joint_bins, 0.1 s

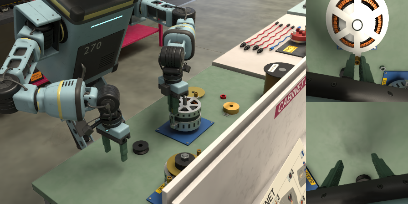R joints 94 56 -78 102 77 -86 -46, 496 -318 62, 0 0 -100, -100 -1 0, 68. L joints 113 -3 -93 64 -92 86 -36, 544 -62 122, 0 0 -100, 98 -21 0, 12. Torso joints 409. Base. Camera 1195 -890 784, -58 64 -51, 76 65 -5

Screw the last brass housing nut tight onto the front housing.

128 128 128 128 128 128 128 157 128 127 128 125 130 129 86 0 128 128 128 128
